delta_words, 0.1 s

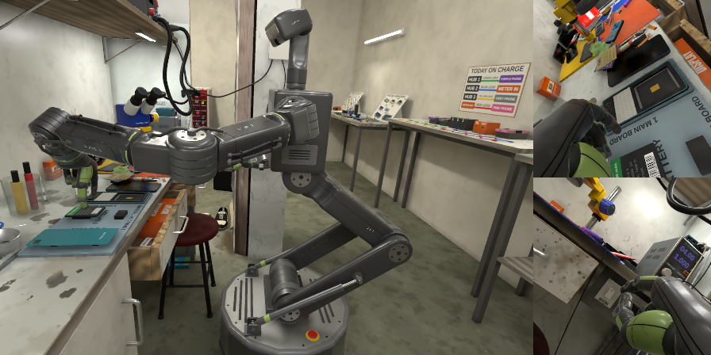R -194 434 1417, -70 70 -9, -70 -71 -9, 0, tips 33 78 95, 29 110 121, 6 40 64, -10 38 59, -22 38 54. L -438 297 698, -1 100 1, 28 1 -96, 47, tips 15 -4 123, 15 -90 124, 6 -43 74, -10 -40 66, -21 -39 60. Base. Camera 1071, 2 30 95, 100 -5 0

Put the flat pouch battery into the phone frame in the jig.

R right 0 tipaway 0t500499500i500500500m500500501r500500500l500500500 L right 1 up 2 near 10 cw 7 close 1t500500500i500500500m500500500r500500500l500500500
